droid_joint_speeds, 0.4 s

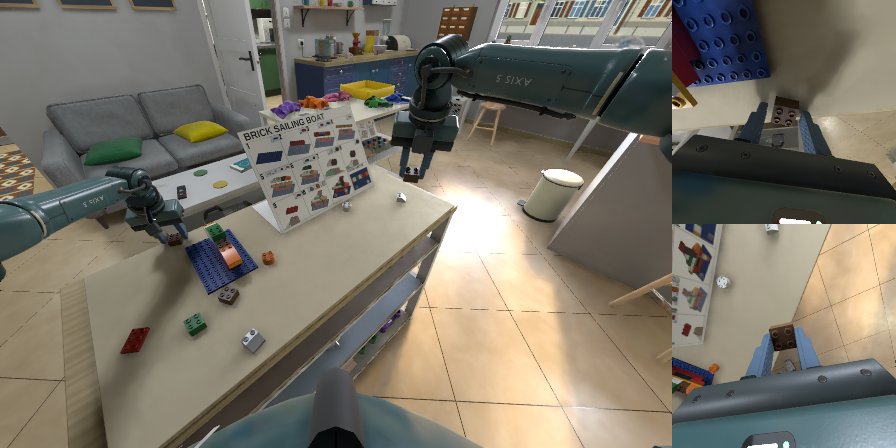R joints 111 27 -105 72 -80 84 -123, 594 -167 251, 21 -4 -98, -24 -97 -1, 30. L joints 81 45 -97 46 -90 65 -158, 616 460 34, 21 6 -98, -32 95 -1, 45. Torso joints 347. Base. Head 0 40. Camera 114 0 505, 76 0 -64, 0 -100 0

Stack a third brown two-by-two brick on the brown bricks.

[0.00, 0.00, 0.00, 0.00, 0.00, 0.00, 0.00, 1.00, 0.00, 0.00, 0.00, 0.00, 0.00, 0.00, 0.00, 1.00, 0.000, 0.000, 0.000, 0.000, 0.00, 0.00]
